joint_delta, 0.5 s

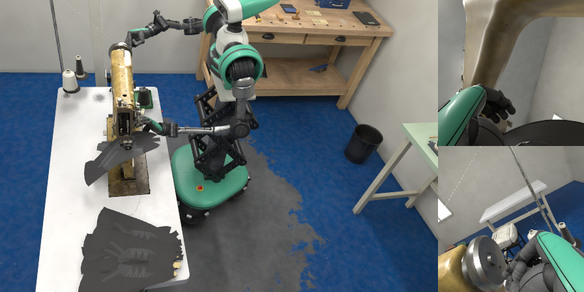R joints 27 52 -24 133 37 -49 103, 493 -83 375, 32 87 -38, 94 -35 1, 0, tips 21 44 80, 18 47 124, 6 44 75, -10 40 66, -22 39 59. L joints -9 14 -8 99 51 45 -73, 509 312 191, 80 60 -9, -32 28 -91, 49, tips 15 -15 124, 21 -79 125, 4 -79 125, -12 -79 122, -28 -81 109. Torso joints 307. Base. Camera 574 1515 1367, -27 -66 -71, -96 21 16

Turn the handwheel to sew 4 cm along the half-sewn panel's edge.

R502500500500502499500500t500500500i500502500m500500500r500500500l500500500 L519498515481491485518499t500500500i500500500m500500500r500500500l500500500 B500500500
